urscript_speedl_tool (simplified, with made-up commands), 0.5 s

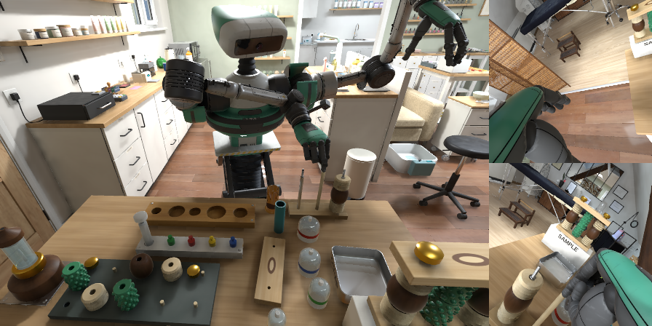R 214 364 578, 19 93 -31, 21 -35 -91, 0, tips 21 45 81, 17 50 125, 6 43 74, -10 40 66, -23 38 60. L 495 98 701, 0 100 0, -45 0 89, 96, tips 15 12 123, 21 -106 124, 4 -106 125, -13 -107 122, -28 -104 102. Base. Camera 530, -1 51 86, 100 2 0

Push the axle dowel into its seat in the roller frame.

right: speedl(in_tool([-0.001, -0.001, 0.000, 0.00, 0.00, 0.00]), a=5)
right: rq_move(255)
right: set_thumb([0.000, 0.000, 0.000])
right: set_index([0.002, -0.005, 0.000])
right: set_middle([0.000, 0.000, 0.000])
right: set_ring([0.000, 0.000, 0.000])
right: set_little([0.000, 0.000, 0.000])
left: speedl(in_tool([0.000, 0.000, 0.000, 0.00, 0.00, 0.00]), a=5)
left: rq_move(0)
left: set_thumb([0.000, 0.000, 0.000])
left: set_index([0.000, 0.000, 0.000])
left: set_middle([0.000, 0.000, 0.000])
left: set_ring([0.000, 0.000, 0.000])
left: set_little([0.000, 0.000, 0.000])
set_base([0.000, 0.000, 0.000])
